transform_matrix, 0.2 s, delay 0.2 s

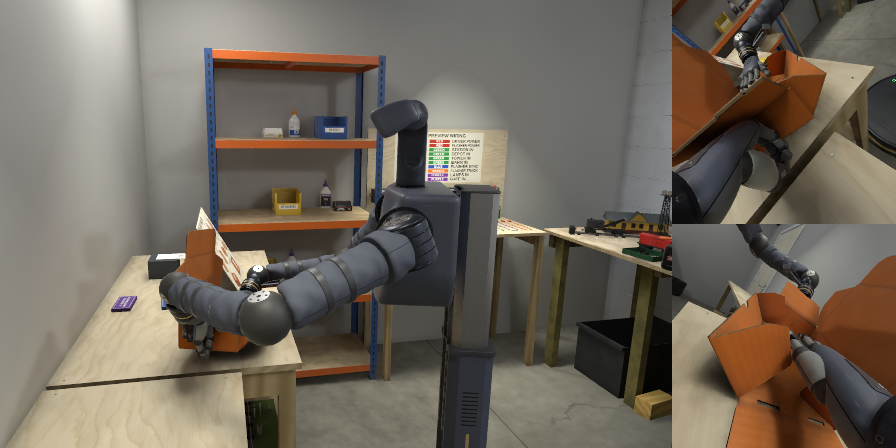R 520 -114 6, 5 52 -85, 21 83 52, 29, tips 55 104 74, 27 144 97, 4 153 101, -17 145 98, -39 123 85. L 543 126 50, 0 6 -100, 1 100 6, 0, tips 18 -51 116, 22 -58 123, 5 -52 119, -10 -40 61, -21 -39 55. Base. Camera 144 1227 607, 7 -98 -20, -100 -7 1
right matrix: -0.976 0.211 0.051 0.520 0.207 0.828 0.522 -0.114 0.068 0.520 -0.852 0.006; gripper: 0.029; thumb: 0.055 0.104 0.074; index: 0.027 0.144 0.097; middle: 0.004 0.153 0.101; ring: -0.017 0.145 0.098; little: -0.039 0.123 0.085
left matrix: -1.000 0.014 -0.001 0.543 0.014 0.998 0.062 0.126 0.002 0.062 -0.998 0.050; gripper: 0.000; thumb: 0.018 -0.051 0.116; index: 0.022 -0.058 0.123; middle: 0.005 -0.052 0.119; ring: -0.010 -0.040 0.061; little: -0.021 -0.039 0.055
base: 0.000 0.000 0.000

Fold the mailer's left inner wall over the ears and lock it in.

right matrix: -0.975 0.222 0.014 0.516 0.197 0.830 0.522 -0.112 0.104 0.512 -0.853 -0.006; gripper: 0.030; thumb: 0.056 0.104 0.074; index: 0.026 0.143 0.097; middle: 0.004 0.154 0.101; ring: -0.017 0.145 0.097
left matrix: -1.000 0.018 0.004 0.545 0.018 0.973 0.232 0.126 0.000 0.232 -0.973 0.042; gripper: 0.014; thumb: 0.015 -0.035 0.124; index: 0.024 -0.062 0.125; middle: 0.007 -0.060 0.126; ring: -0.010 -0.040 0.066; little: -0.022 -0.039 0.059
base: 0.000 0.000 0.001
